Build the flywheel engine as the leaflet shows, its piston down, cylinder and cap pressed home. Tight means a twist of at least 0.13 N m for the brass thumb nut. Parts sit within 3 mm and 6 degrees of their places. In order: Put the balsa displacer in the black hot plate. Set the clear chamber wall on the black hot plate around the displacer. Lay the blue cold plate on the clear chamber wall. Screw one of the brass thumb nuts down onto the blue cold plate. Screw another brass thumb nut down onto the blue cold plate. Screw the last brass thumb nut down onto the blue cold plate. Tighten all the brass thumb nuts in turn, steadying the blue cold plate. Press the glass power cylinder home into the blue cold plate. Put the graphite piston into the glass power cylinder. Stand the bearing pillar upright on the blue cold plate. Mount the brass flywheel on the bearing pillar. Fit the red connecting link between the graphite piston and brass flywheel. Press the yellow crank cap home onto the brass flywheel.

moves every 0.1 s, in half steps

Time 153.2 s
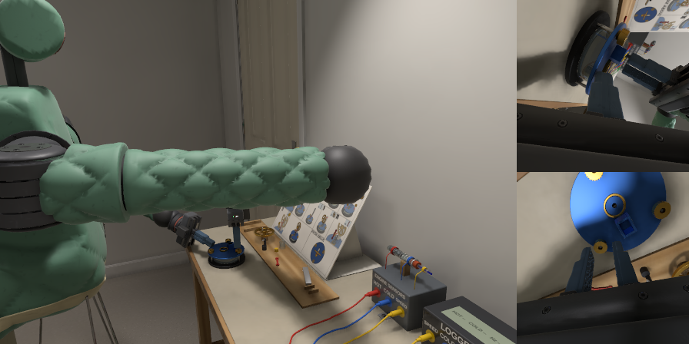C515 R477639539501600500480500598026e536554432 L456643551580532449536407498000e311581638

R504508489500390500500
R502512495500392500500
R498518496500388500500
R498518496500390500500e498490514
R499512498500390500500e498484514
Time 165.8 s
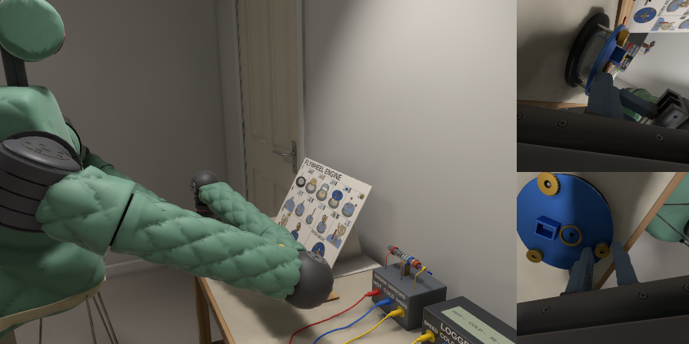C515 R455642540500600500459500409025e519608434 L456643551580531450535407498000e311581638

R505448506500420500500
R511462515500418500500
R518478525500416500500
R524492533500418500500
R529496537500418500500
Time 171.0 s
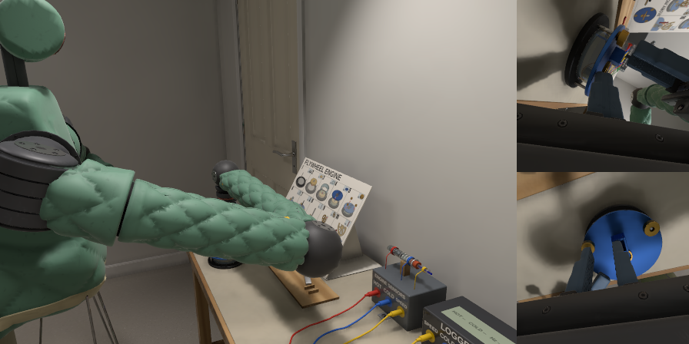C515 R471639552500600500536500407026e525595438 L456643551580531450535406498000e311581638

R520496449500426500500
R518498449500426500500
R517498452500424500500
R512500464500424500500
R509504472500424500500
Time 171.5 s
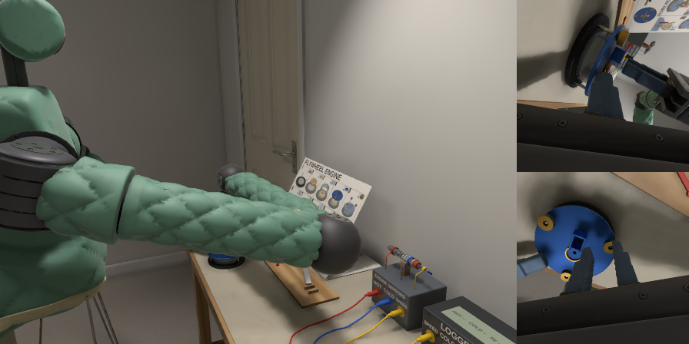C515 R476639539500600500589500454026e531586426 L456643551580532450536407498000e310581638

R506512484500426500500
R503522492500424500500
R499522498500426500500
R499518498500430500500
R499508498500456500500
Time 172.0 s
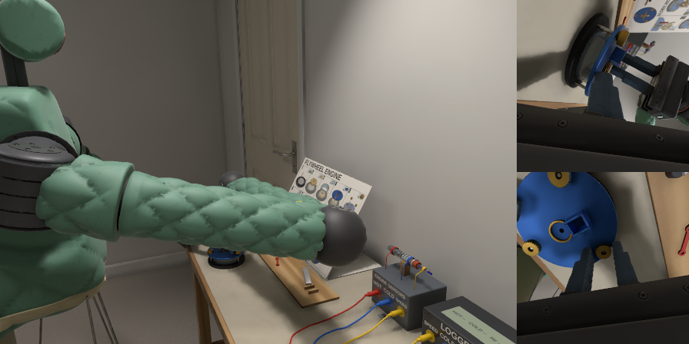C515 R477644538500600500598500521026e532581425 L456643551580531449535407498000e311581638

hold
hold
R499496498500500500500
hold
R499498498500504500474
R499498498500518500500
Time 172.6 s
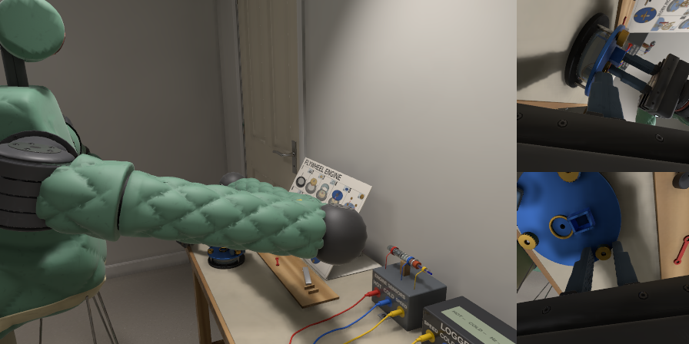C515 R477645538500600500596500527026e532581425 L456643551580532450535407498000e311581638

R499498498500538500500
R496498497500566500500
R498498496500592500500
R496498497500602500500
R499498498500606500500e488538499
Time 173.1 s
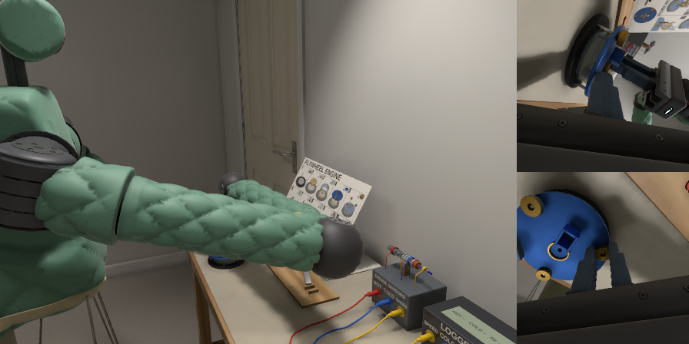C515 R477645538500600499592500461017e530589424 L456643551580532449535407498000e311581638

R497498499500604500500
R497498499500604500500
R497498499500604500500
R497498499502608499500
R497498499502608499500
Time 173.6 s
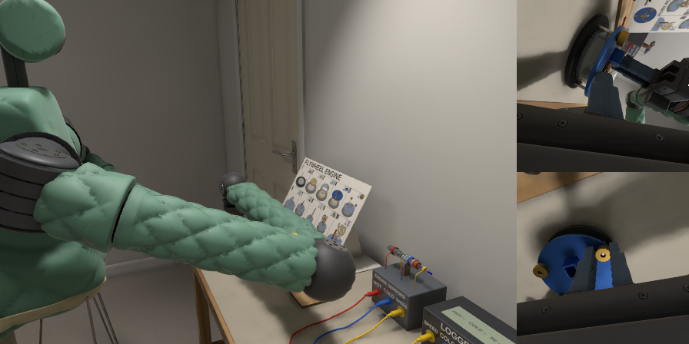C515 R477645537500600500518500402018e526600422 L456643551580532450535407498000e311581638

R497498499500604500500
R498498501500604500500
R498498501502600499500
R500498500502564499500
hold
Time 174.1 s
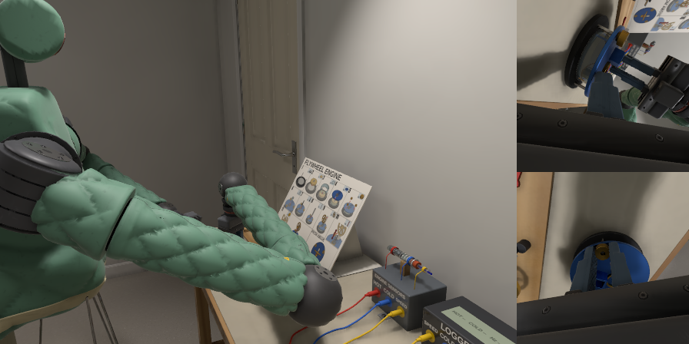C515 R477645538500600500438500422017e520612422 L456643551580532450535407498000e311581638

hold
hold
R500498500500500500510
R500498500500500500509
hold
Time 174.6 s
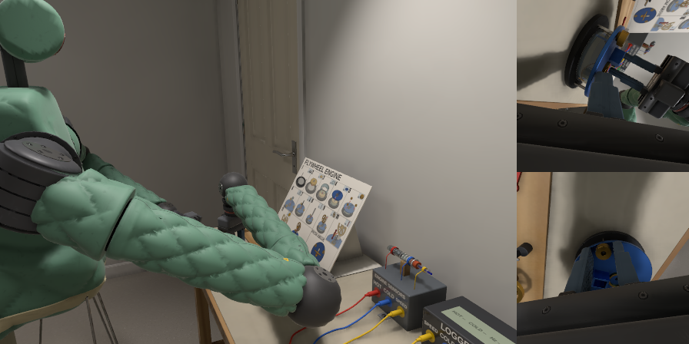C515 R477645538500600500437500423027e520612422 L456643551580532450535406498000e311581638

hold
hold
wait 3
R498496496502486499500
R498492496502470499500
R499480498500448500500
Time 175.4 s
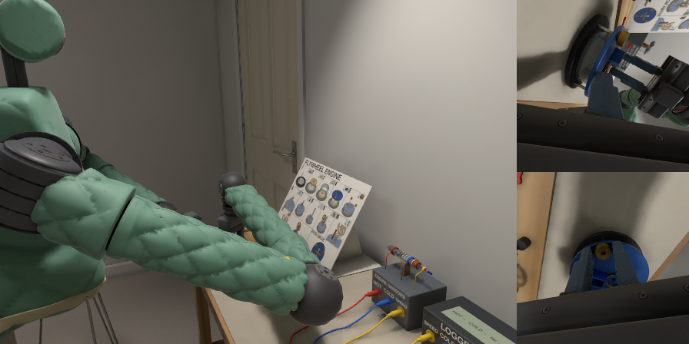C515 R477644538500600500445501416026e521610421 L456643551580532450535407498000e311581638

R497470499498430501500
R491472500500422500500
R480480500500422500500
R465488501500422500500
R455492503501422502500
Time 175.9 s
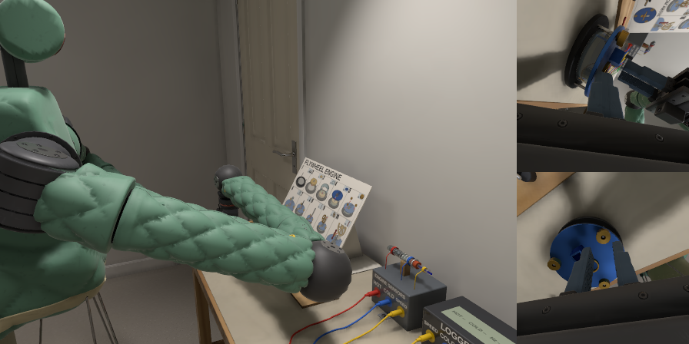C515 R473639538500600500513500401026e526599425 L456643551580532450535406498000e311581638

R447498505501420502500
R447498505500420500500
R447498505500420500500
R452496505500422500500
R460498504500420500500e503470534
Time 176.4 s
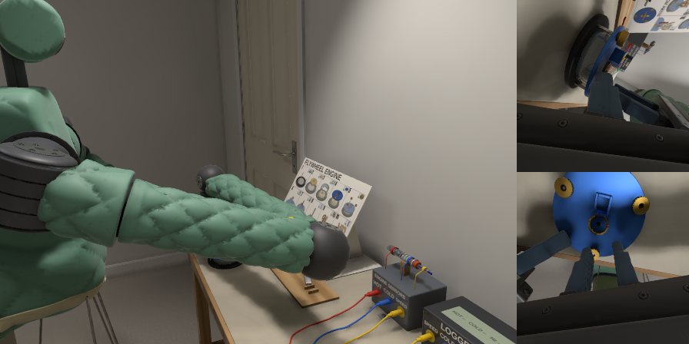C515 R459639540500600499577500436026e526593435 L456643551580531450535406498000e311581638

R470504501501420502500e504468527
R483514501501420502500
R495522498500420500500
R499522498500420500500
R499516498500428500500
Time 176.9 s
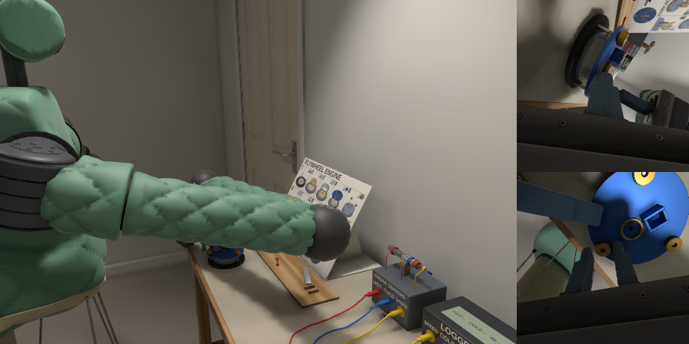C515 R455644540500600499600500507026e528585439 L456643551580531450535406498000e311581638

R499508498500456500500
hold
R498498496501498502500
hold
hold
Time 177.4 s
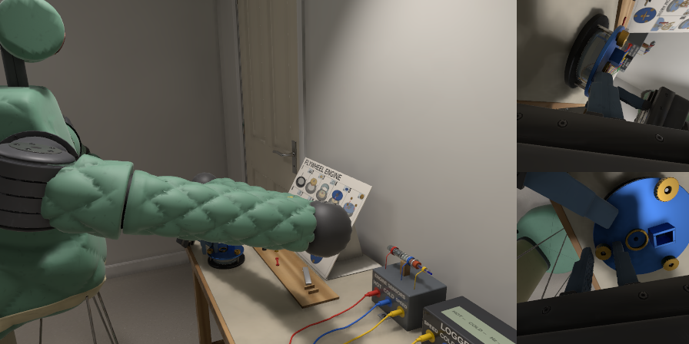C515 R455645540500600499596500527026e528584439 L456643551580531450535406498000e311581638

R499496498502518499474
R499496498502540499500
R499498498500568500500
R499498498500592500500
R499498498500602500500
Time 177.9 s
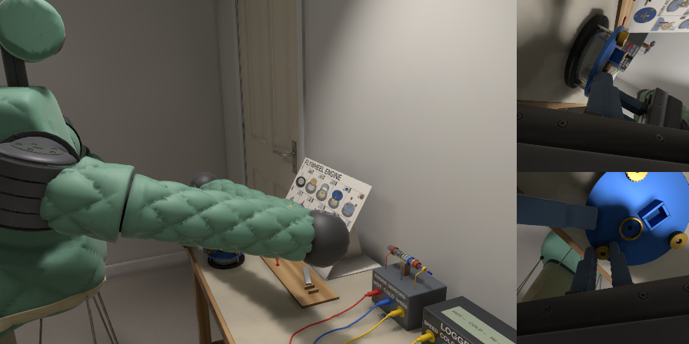C515 R455645541500600500598500479018e527590437 L456643551580531450535406498000e311581638

R499498498500606500500
R499498498500606500500
R499498498500606500500
R499498498500608500500
R499500498500608500500
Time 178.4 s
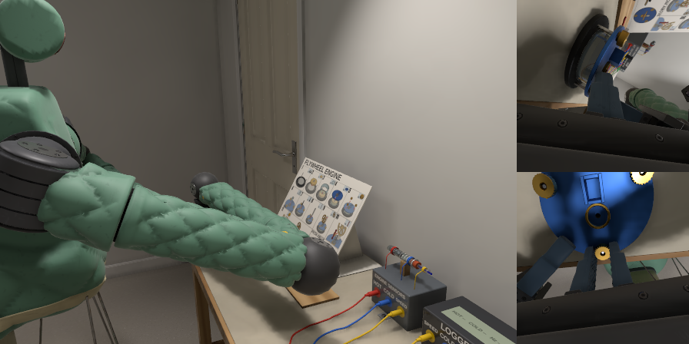C515 R455645541500600500536500407018e521605435 L456643551580531450535406498000e311581638

R499500498500606500500
R498500496500608500500
R498500496502608499500
R498500496500598500500
R498500496500562500500
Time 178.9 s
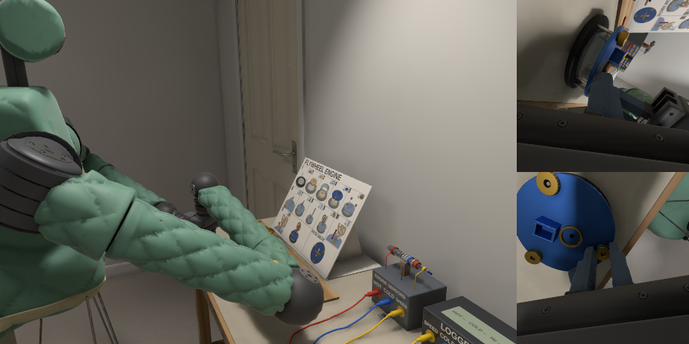C515 R455645541500600501443500418018e512620433 L456643551580531450535406498000e311581638

R498500496500524500500
hold
hold
R497500499500498500510
R497500499500498500509
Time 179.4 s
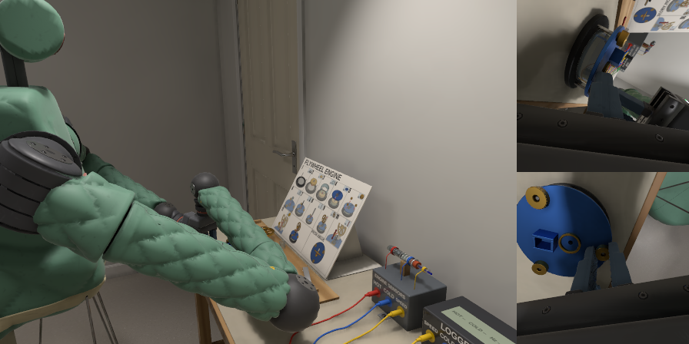C515 R455645541500600501434500425023e511622432 L456643551580531450535406498000e311581638

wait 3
R498496496
hold
hold
R499498498
hold
hold
R510472502500494500500e521466512 L492488502
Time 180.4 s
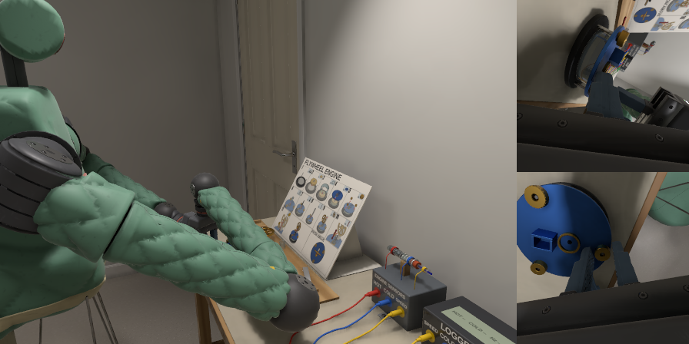C515 R455645541500600501435500424026e511622432 L456643551580531450535406498000e311581638

R520450506500488500500e545424516 L486472504
R528456507500484500500e541426512 L484466508
R529478504500484500500 L483474510
R531486505500484500500 L483478510501502502500
R531488505500484500500 L485478509
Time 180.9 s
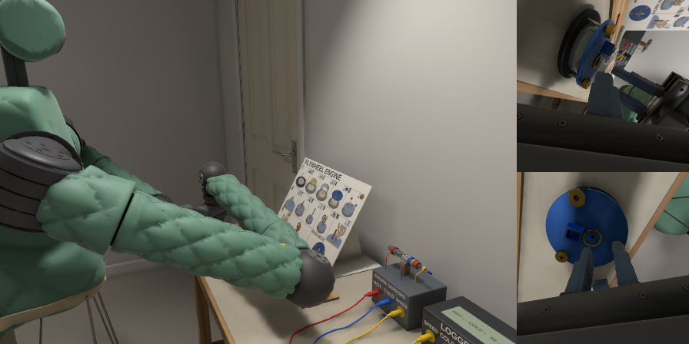C515 R462637543500600500446500416026e519608434 L452637554580533449537407497000e307572639

R530490508500482500500 L485478511503500501500
R530490508502482499500 L485480509
R522490505502488499500 L488484508
R514494502500492500500 L490490507503502501500
R510496502500494500500 L493494508
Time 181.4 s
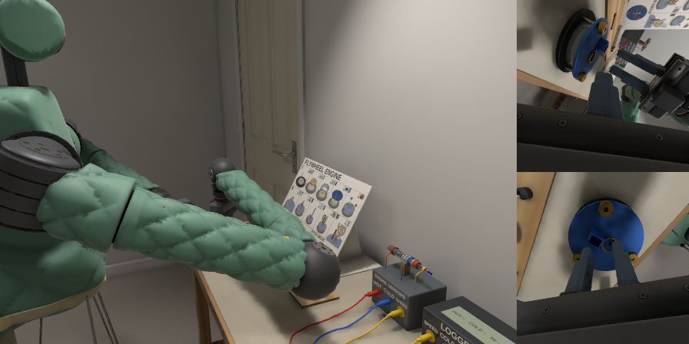C515 R469635545500600500457500410026e522604433 L449633557579535449538407496000e304565639

R507496501500496500500 L495494509503502501500
R506496499500496500500 L494496507503502501500
R506496499500494500500 L494494507503502501500
R509498500 L494496505503502501500
R509498500502496499500 L493494508504500503500
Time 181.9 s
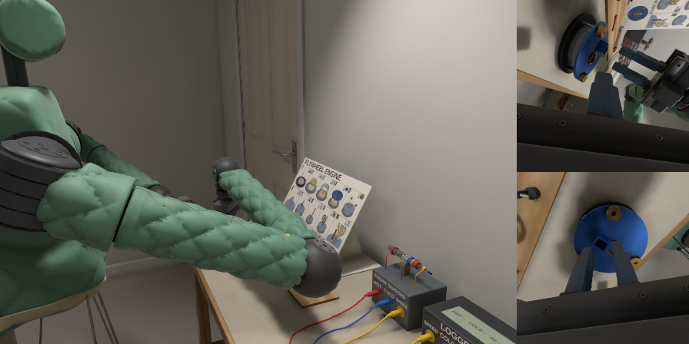C515 R471635546499600500461500408026e523603433 L449632559578537449539408493000e304560640

R509496500502494499500 L493494508504500503500
R509496500 L494494507503502501500
R507496501500496500500 L494494507503502501500
R507496501500496500500 L494494505503502501500
R509496500499494498500 L493494503503502501500
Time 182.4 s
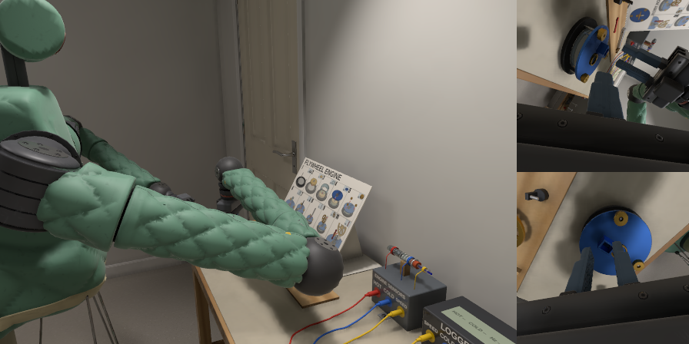C515 R474635547500600501465500406026e523602432 L448632561576539449540409490000e305555641

R508496498e507484506 L495496503501502502500
R506496499500496500500e507482506 L494496505502502504500
R507496501501494502500e506486504 L494494510504502503500
R509496500500494500500e504488505 L491492513
R509496500500496500500e504486505 L490494511503500501500
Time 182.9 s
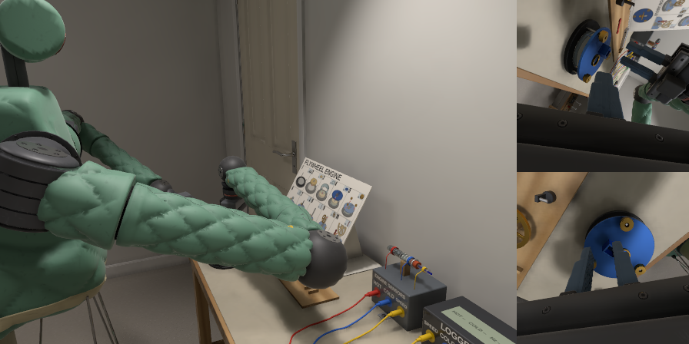C515 R476634547500600500470500405026e525597432 L447632563574542448542410488000e307549642

R507498501500496500500e506486504 L491492513
R507498501500496500500e504488505 L489494514503502501500
R509496500500496500500e504488505 L488492512504502503500
R509494500502494499500e504488505 L491494509504502503500
R512496501502492499500e504488505 L490496511505502502500
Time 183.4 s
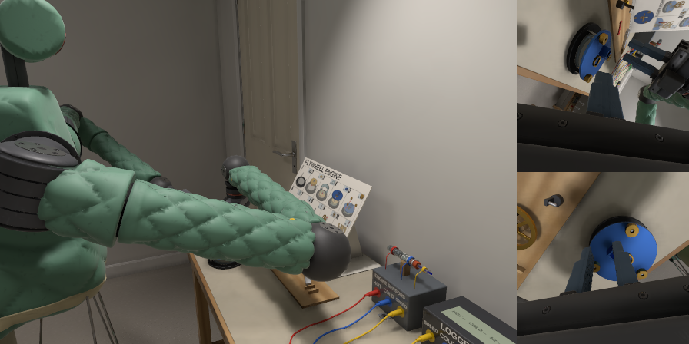C515 R479634548500600500474500403026e527593432 L446631566573544448543411485000e307544642

R543496511500478500500e507478506 L482486542512508507500e502436499
R579496522500458500500 L468476577522514514500e503386492
R601496527500448500500 L462472598529518519500e499374485
R601498527500446500500 L460472598530518521500e497392479
R600500528502448499500 L459472601530518521500e505400478
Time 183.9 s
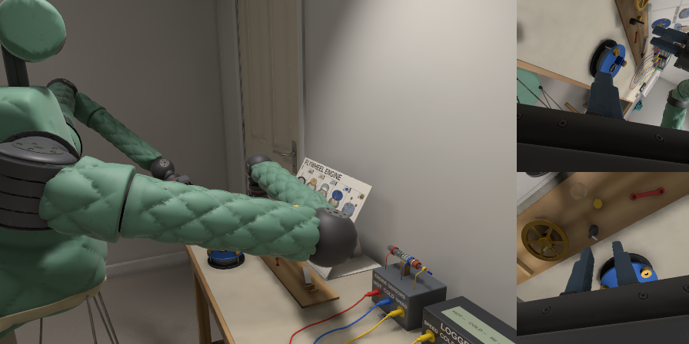C515 R499634555499600500511500401026e530585432 L439626586559563451551423462000e306516638

R590504526502452499500 L461470600529518519500e514404478
R559518517501468497500 L463472599527518520500e521416479
R528534509501484497500 L462472602530520521500e526422479
R507528501 L461470600529520519500e528430480
L462468602529518519500e534434482
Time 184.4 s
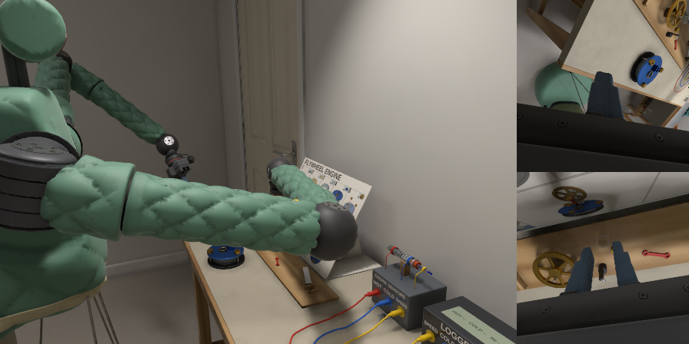C515 R513640560500600500536500407026e530583434 L428619614537585462555447435000e310490630

L461470600529518519500e539444484
R498496496 L461470600530518521500e540448486
L463468604530518521500e544452486
L464468601529518519500e548458489
L464468601529518519500e548462489
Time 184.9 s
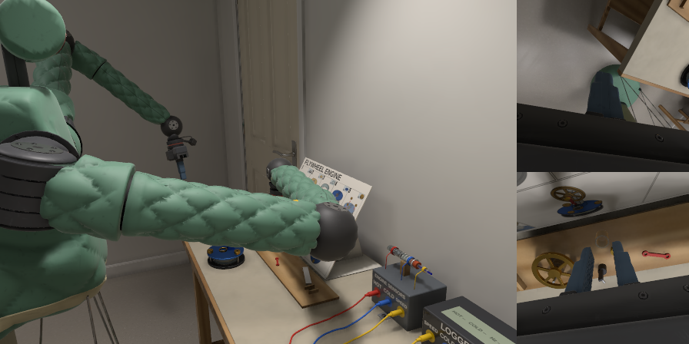C515 R513640559500600500535500406026e530583434 L417611643515597482549477416000e318472623

L466468596527518520500e549468492
L469472583524516518500e547476496
L477478559519510511500e540486501
L487486533511506506500
L494494510
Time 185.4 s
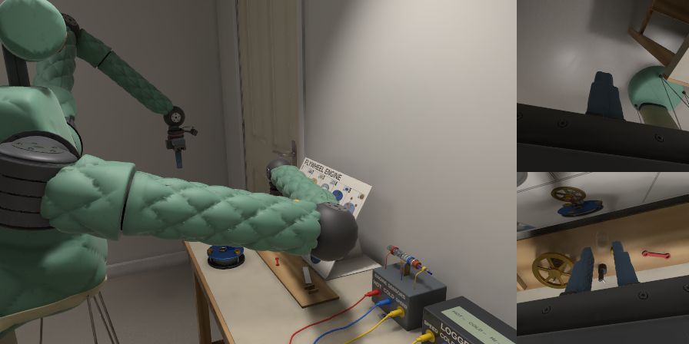C515 R513640559500600500535500406026e530583434 L410605663501600500540499408000e325464619

hold
hold
hold
hold
L500494496
hold
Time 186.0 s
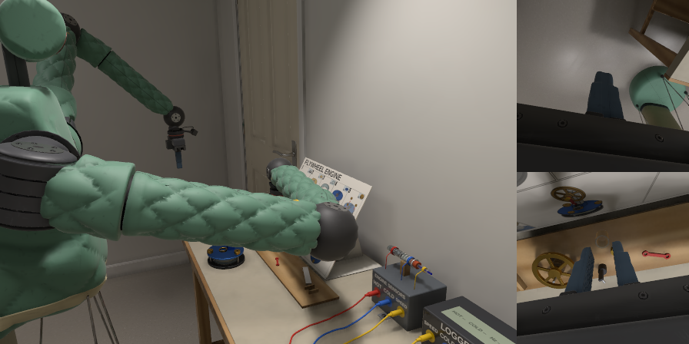C515 R513640559500600500535500406026e530583433 L410605663500600500540500408000e326464619

hold
L498496496
hold
L498496496
R499504498500500500508
R499522498
R497534499
R499538498
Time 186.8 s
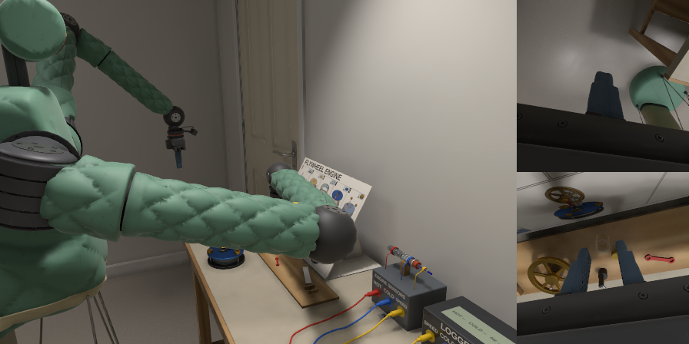C515 R513645560500600500535500406034e529585434 L410605662500600500540500408000e326464619

R499532498
R498524496
R498512496
hold
hold
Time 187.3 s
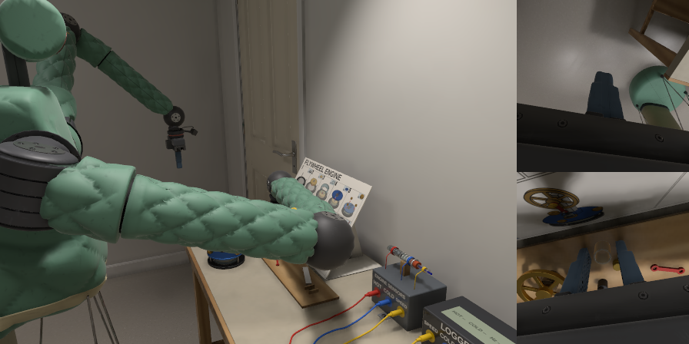C515 R513651559500600500535500406034e528588434 L410605662500600500540500408000e326464619

R499496498
hold
R499496498500500500466
hold
hold
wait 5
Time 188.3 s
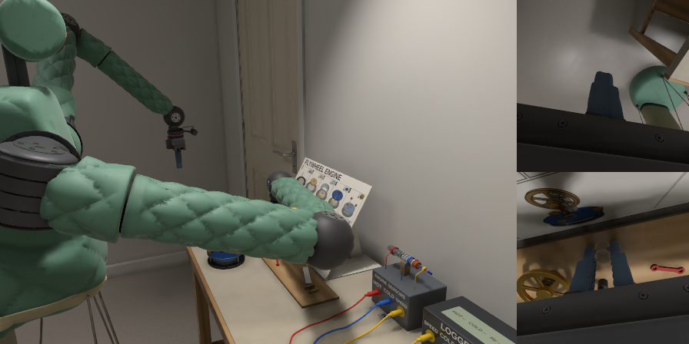C515 R513651560500600500535500406020e528588434 L410605662500600500540500408000e326464619

R496474497
R489450494
R464440488
R437444479
R419454474
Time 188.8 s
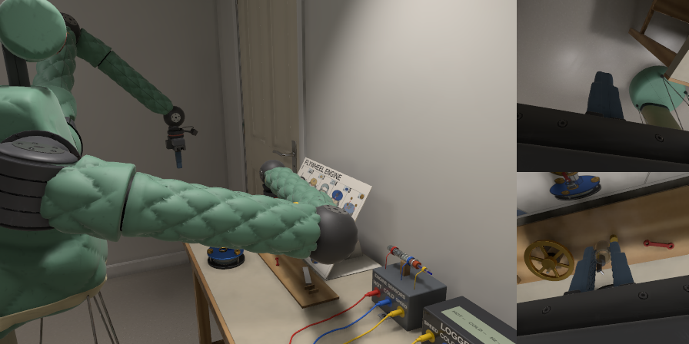C515 R506640557501600500535500406020e530584433 L410605663500600500540500408000e326463619

R411468471
R405482472
R405490472
R401496469
R403498468501498502500
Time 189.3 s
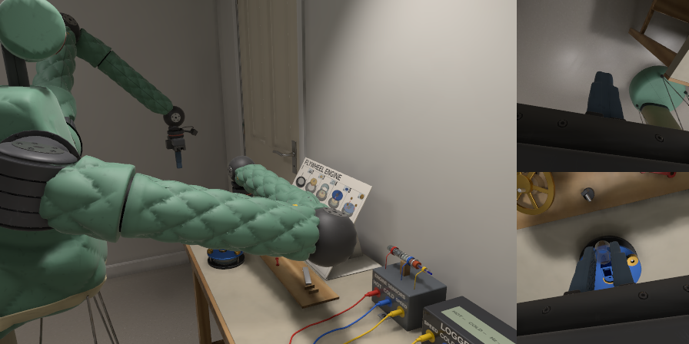C515 R481635550501600500535500406020e529586433 L410605663500600500540500408000e326464619

R409502472
R425508476
R452520483
R479530492
R494520496
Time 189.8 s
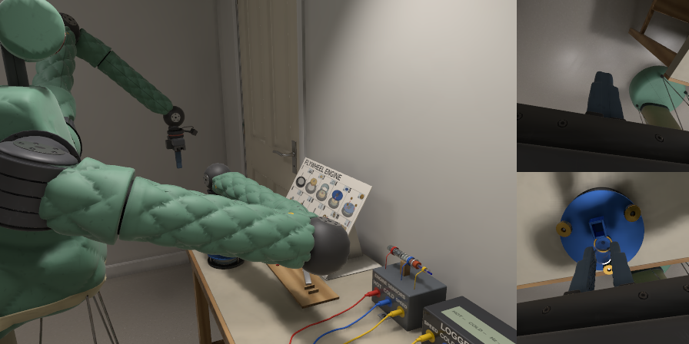C515 R465640545500600500536500407020e527592435 L410605662500600500540500408000e326464619

R498506496
hold
hold
R499500498499500498500
R499506498
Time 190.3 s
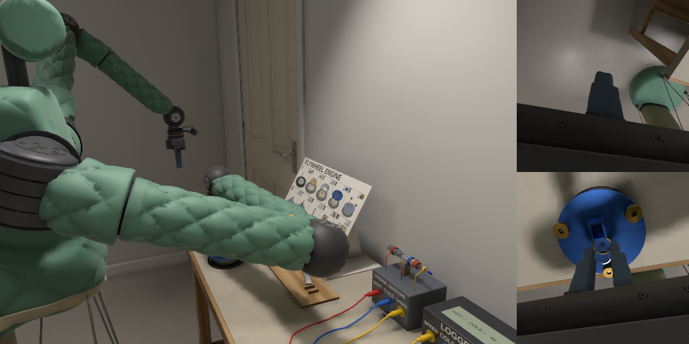C515 R465641544500600500536500407020e526593435 L410605662500600500540500408000e326464619

R499508498
R499508498
hold
hold
R499504498
R499508498
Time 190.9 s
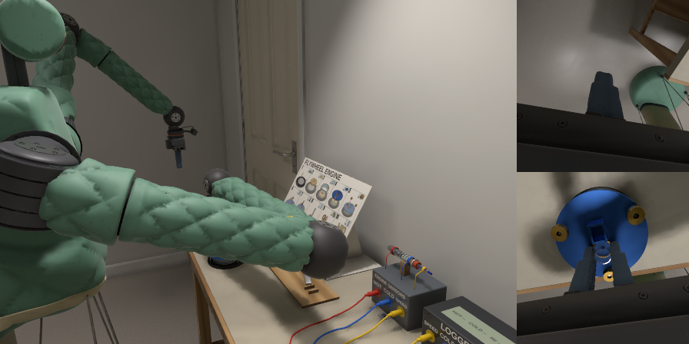C515 R465643545501600500536500407020e526594435 L410605662500600500540500408000e326464619

R499512498
R499516498
hold
hold
R499508498
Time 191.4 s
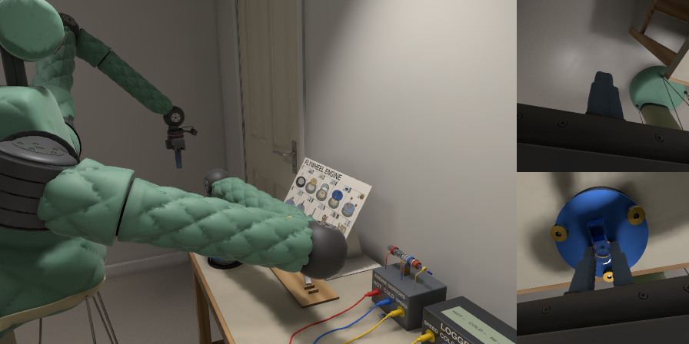C515 R465643545500600500536500407020e526594435 L410605662500600500540500408000e326464620

R499502498
R499496498
R499492498
R499490498
hold
hold
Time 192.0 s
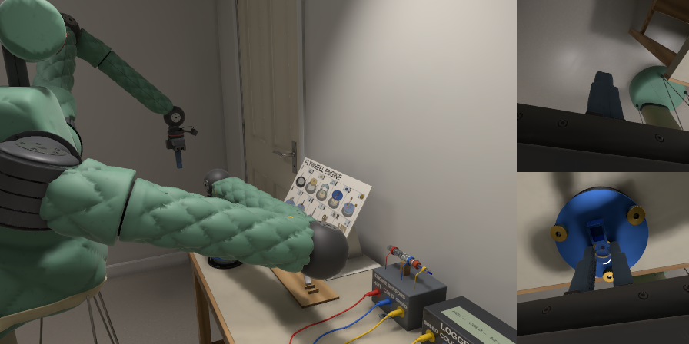C515 R465643545500600500536500407020e526594435 L410605663500600500540500408000e326464619

hold
R499490498500500500515
hold
hold
hold
hold
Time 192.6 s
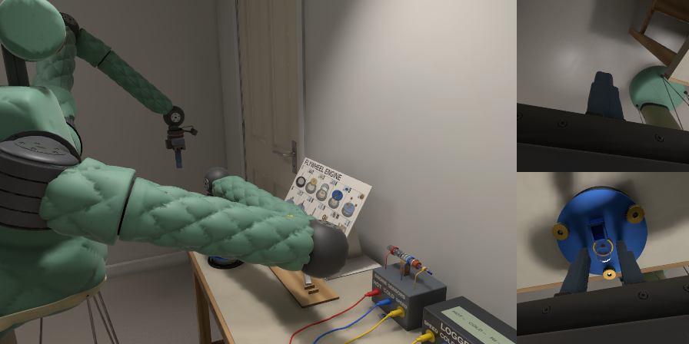C515 R465642545500600500536500407035e526593435 L410605662500600500540500408000e326463619

hold
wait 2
R498498496
R499494498
R509474500500498500500
R525456506500494500500
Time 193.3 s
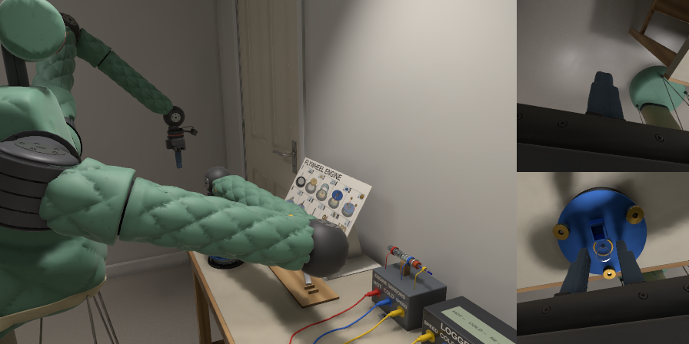C515 R465641545500600500537500407035e527592435 L410605662500600500540500408000e326464619

R555460518500484500500
R582472528500476500500
R595478533500474500500
R598478534502474499500
R592482532502476499500
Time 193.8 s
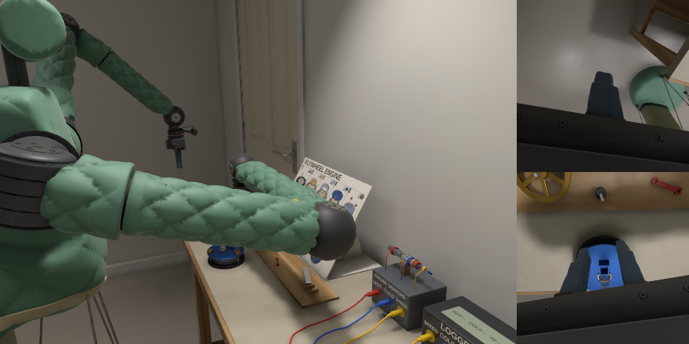C515 R487633553500600500555500416035e530583435 L410605663500600500540500408000e326464619

R582490528502478499500
R552512517500486500500
R524528509500494500500
R505524502
hold
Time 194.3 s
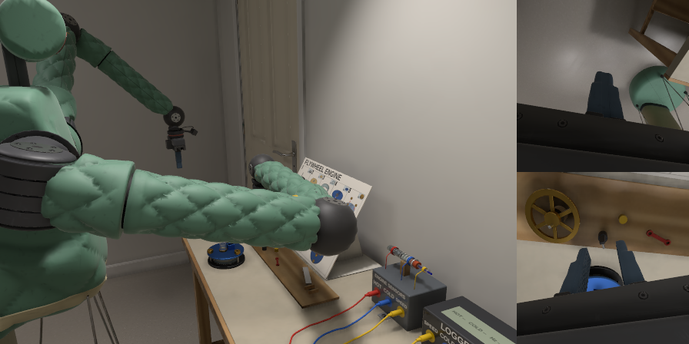C515 R499637558500600500564500423035e530581435 L410605663500600500540500408000e326464619

R498498496
hold
R498500496502500499490
R496512497
R496524497500498500500
